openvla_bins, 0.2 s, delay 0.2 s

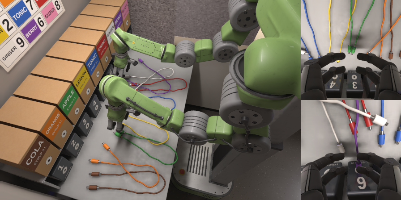R -160 -152 1067, -9 52 85, -34 79 -51, 26, tips 19 -21 130, 18 21 130, -18 20 130, -18 -20 130. L -132 96 818, -6 53 84, -27 80 -53, 24, tips 18 20 131, 18 -20 131, -18 -20 131, -18 20 131. Base. Camera 1721, -4 -56 -83

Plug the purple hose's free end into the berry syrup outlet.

158 110 140 127 145 149 49 128 128 128 128 128 128 128 128 128 128 128 128 128 128 128 128 128 128 49 128 128 128 128 128 128 128 128 128 128 128 128 128 128 128
